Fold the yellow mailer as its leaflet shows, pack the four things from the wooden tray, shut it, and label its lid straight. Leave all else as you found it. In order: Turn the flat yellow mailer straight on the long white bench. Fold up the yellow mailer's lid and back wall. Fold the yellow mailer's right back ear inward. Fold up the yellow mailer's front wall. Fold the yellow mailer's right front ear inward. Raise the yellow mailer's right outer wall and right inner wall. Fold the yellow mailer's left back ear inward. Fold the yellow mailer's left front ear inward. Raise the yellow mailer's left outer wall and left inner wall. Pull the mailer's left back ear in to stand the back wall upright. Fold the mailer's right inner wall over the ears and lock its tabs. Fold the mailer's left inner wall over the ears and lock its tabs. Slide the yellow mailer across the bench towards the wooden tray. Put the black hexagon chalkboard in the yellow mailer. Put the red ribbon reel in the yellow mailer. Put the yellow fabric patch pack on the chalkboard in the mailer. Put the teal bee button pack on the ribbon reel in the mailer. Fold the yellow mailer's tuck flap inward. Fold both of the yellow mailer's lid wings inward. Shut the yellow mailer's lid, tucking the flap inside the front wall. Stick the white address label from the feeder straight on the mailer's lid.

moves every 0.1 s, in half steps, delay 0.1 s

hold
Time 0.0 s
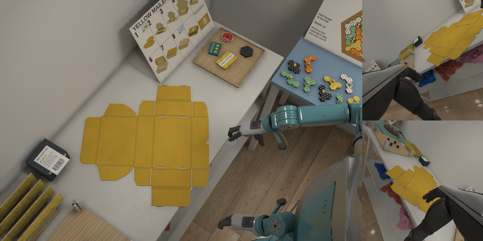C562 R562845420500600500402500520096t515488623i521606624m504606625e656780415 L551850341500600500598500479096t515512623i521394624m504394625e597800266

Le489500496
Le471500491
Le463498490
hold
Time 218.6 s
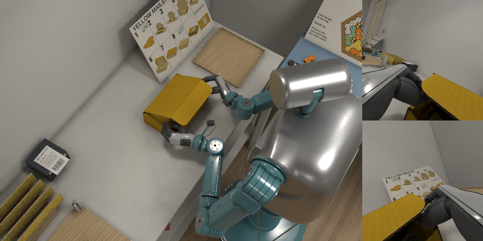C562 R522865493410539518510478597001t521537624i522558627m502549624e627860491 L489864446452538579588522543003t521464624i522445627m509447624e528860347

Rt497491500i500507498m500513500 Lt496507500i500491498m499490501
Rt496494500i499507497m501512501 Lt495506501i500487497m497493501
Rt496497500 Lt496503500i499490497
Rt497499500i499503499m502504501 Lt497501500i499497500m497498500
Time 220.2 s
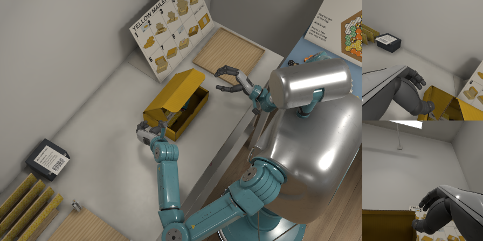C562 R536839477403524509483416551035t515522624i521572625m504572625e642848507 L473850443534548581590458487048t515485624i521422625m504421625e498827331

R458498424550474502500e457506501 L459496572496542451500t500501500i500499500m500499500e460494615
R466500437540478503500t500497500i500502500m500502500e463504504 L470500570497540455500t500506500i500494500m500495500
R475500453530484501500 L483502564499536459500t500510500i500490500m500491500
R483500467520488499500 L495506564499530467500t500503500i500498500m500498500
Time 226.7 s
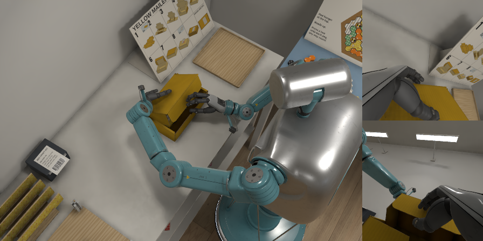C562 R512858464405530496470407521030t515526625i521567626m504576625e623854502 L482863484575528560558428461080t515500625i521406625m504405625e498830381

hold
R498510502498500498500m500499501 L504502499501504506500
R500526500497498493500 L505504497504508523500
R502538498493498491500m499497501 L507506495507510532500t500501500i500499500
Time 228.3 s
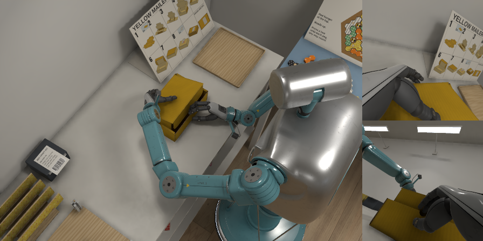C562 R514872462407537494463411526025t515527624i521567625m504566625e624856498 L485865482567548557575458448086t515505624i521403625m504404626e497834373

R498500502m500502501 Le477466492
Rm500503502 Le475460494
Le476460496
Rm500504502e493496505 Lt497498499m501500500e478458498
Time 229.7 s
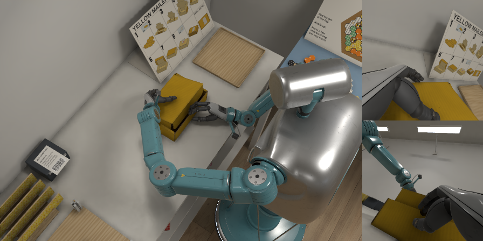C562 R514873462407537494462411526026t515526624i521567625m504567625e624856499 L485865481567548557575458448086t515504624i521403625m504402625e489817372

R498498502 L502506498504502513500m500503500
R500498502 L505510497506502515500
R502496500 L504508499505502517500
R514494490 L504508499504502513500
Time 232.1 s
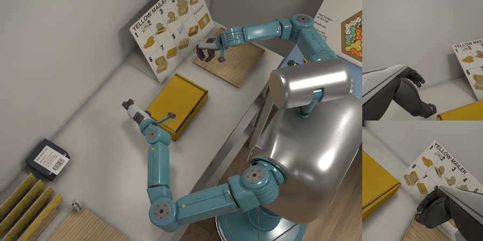C562 R527858522498600497417500557005t516538623i521557625m504558625e619816529 L457849452491577563582542462059t515489625i521415626m504416625e492819338

Rt500499500i500501500m500501500 L424516420495484542500t500498500i500502500m500504500
R500500500t500502500i500498500m500499500 L426532423495484542500t500496500i500504500m500505500
Rt500505499i500495499m500497500 L426542425495484540500t500497500i500504500m500505500
Rt501510496i500492497m500495498 L428548425495484540500i500505500m500505500e529542483
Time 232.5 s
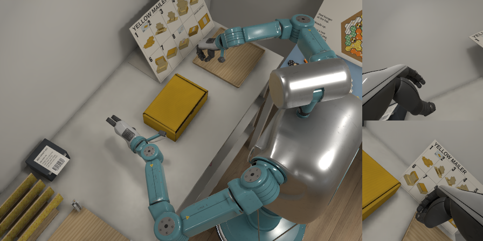C562 R527858522498600497418500557001t516541623i521556625m504558625e619816529 L439853435461572558570564468050t515485625i521419626m504420626e497824330

Rt499494502i500503501m500501501 L427548427495484542500t500496500i500505500m500505500e530544493
L430546431495484540500t500496500i500506500m500505500e526546502
L436544436496486536500t500496500i500506500m500505500e520542512
L448536447497488530500t500496500i500505500m500505500e513530516
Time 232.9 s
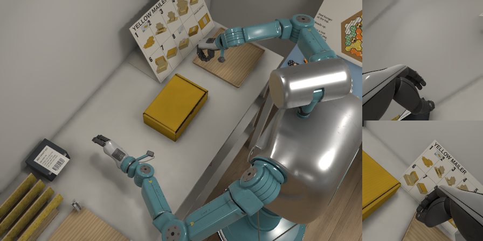C562 R527858522498600497418500557004t515538624i521557625m504557625e619816529 L423862419436559550553580473039t515480625i521426626m504426625e502833330

L460526459496490524500t500496499i500504499m500502499
L477516478498494514500t500499500i500501500m500501500
Lt500499500m500501500
hold
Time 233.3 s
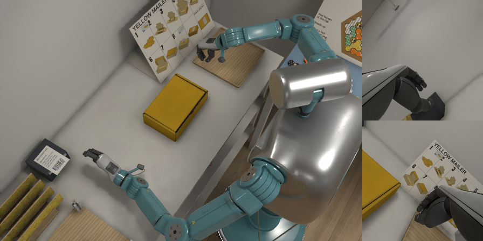C562 R527858522498600497418500557006t515536624i521557625m504558625e619816529 L416867412426550545543586474032t516477624i521430625m504429625e503836333

hold
hold
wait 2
B501507500
B504521500
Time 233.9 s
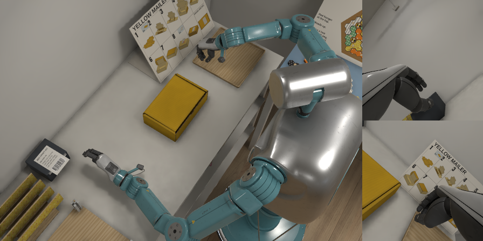C562 R527858522498600497418500557006t515536624i521557625m504558625e619816528 L416867412426550545543587474032t516477625i521430626m504430625e502836332

B508536500
B511543500
B510541499
B507531499
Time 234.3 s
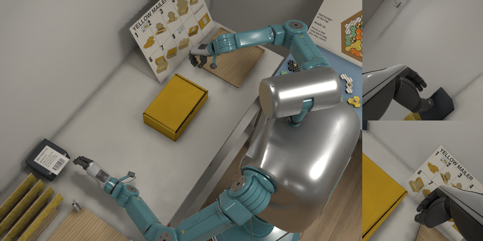C562 R515858511498600497417500557006t515536624i521557625m504558625e606816517 L403867401426550545543586474032t516477625i521430626m504430625e489836320

B503515500
hold
hold
hold
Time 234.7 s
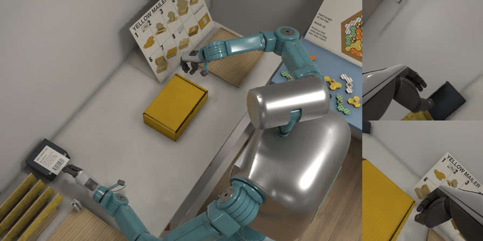C562 R511858507498600497418500557006t515536624i521557625m504558625e603816514 L399867397426550545543586474032t516477625i521430626m504430625e486836318

hold
hold
hold
L486506510t500498500i500502500m500501500
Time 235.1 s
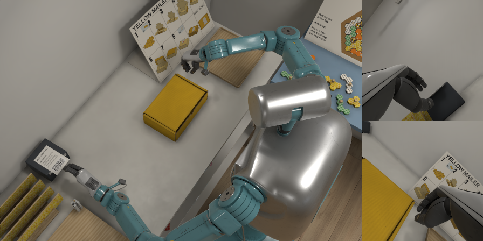C562 R511858507498600497418500557006t515536624i521557625m504558625e603816514 L399867397426550545543586474032t516477625i521430626m504430625e487836318

L471512517t500496499i500504499
L461512526t499498500i500503500m500502500
L457510527t500497500i500502500m500501500
L461504524t500495499i500504499m500502499
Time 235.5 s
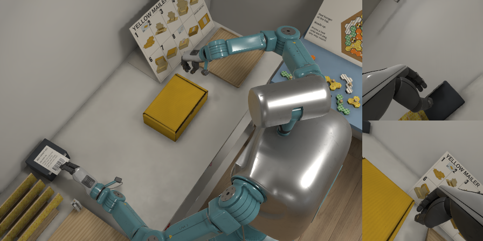C562 R511858507498600497418500557006t515536624i521557625m504558625e603816514 L393869401426550545543587474027t515474624i521433625m504432625e484837328

L471502517t500496500i500505500m500504500
L484500509t500496500m500504500
L493500503i500503501m500504501
Lt500497500i500505500m500505500
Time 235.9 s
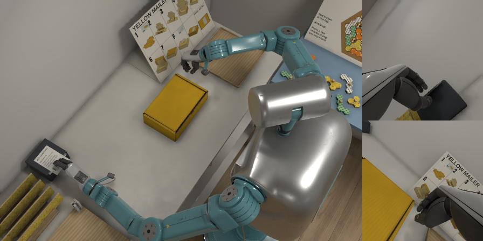C562 R511858507498600497418500557006t515536624i521557625m504558625e603816514 L388869404426550545543586474018t516469624i521437626m504436625e482836334

Lt500496500i500506500m500505500
Li500506500m500505500
Lt499496500i500506500m500505500
Lt499496500i500507500m500505500
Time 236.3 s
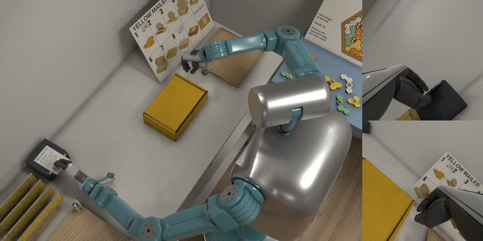C562 R511858507498600497418500557006t515536624i521557625m504558625e603816514 L388869404426550545543586474008t516465624i521444626m504441625e482836334

Lt500496500m500505500
Lt500496500i500502499m500505500
Lt500495500m500504500
Lt500496499i500506498m500501499
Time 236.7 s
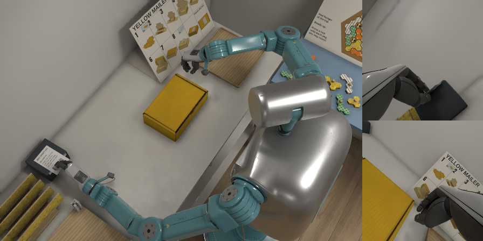C562 R511858507498600497418500557006t515536624i521557625m504558625e603816514 L388869404426550545543587474002t515464625i521447626m504447626e482836333

L500498500t501493497i500509497m500501498
L502478498m500502498
L509452495i499507498
L529424485
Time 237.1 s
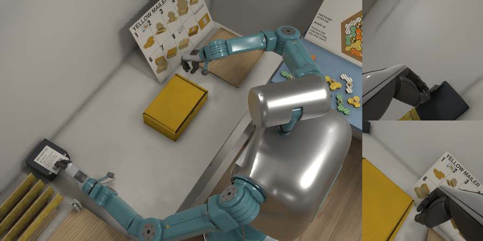C562 R511858508498600497418500557006t515536624i521557625m504558625e603816514 L388866404426550545543586474000t515461624i522450625m504447625e482835329

L548410480i499504499e510474415
L575424502500502502500e510474429
L594448534i500503499e507484459
L602476558500502500500
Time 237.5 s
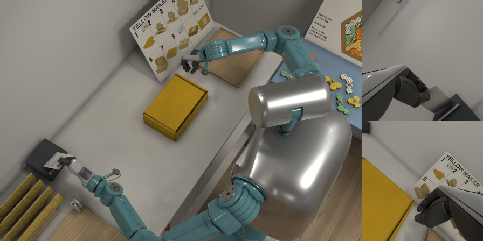C562 R511858507498600497418500557006t515536624i521557625m504558625e603816514 L401850403426550545542587474000t515462624i521451625m504447625e484831315

L602492568
L601498574500502500500
L601498574e508532538
L603498574500502500500e508534546
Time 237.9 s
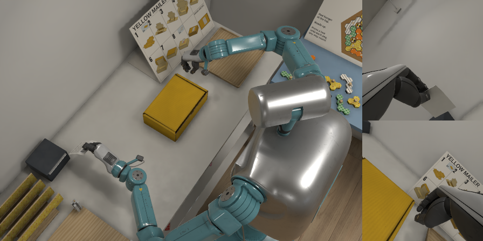C562 R511858507498600497418500557006t515536624i521557625m504558625e603816514 L422848418427550546542587473000t515462624i521451625m504447625e486837320

L603498574e513538553
L601498574500502500500e518542562
L601498574e521542566
L601500574500502500500e526542573
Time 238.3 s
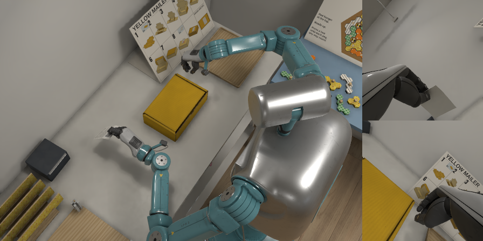C562 R511858507498600497418500557006t515536624i521557625m504558625e603816514 L441847432427550546542587473000t515462624i521451625m504447625e489843329

L601498574e534538577
L601498574500502500500e539534582
L603498574e543530582
L603500572500502500500e548528585
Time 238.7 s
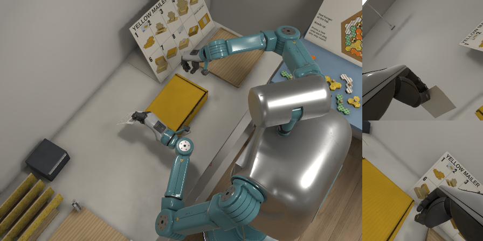C562 R511858507498600497418500557006t515536624i521557625m504558625e603816514 L466847449428550547542587473000t515462624i521451625m504447625e498853350

L603500572e553522584
L604502570e559516583
L604502566e564510580
L607506565500502500500e562500579
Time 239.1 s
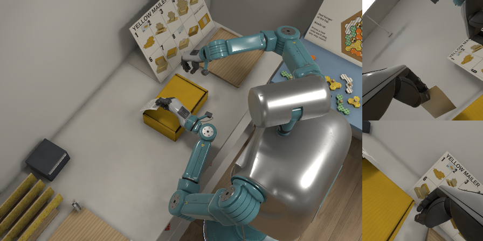C562 R511858507498600497418500557006t515536624i521557625m504558625e603816514 L488847464428550548542587472000t515462624i521451625m504447625e510856368

L603516560i500502499m500502499e541482580
L579544538e512474561
L547570512e505486529
L521572495e509502506
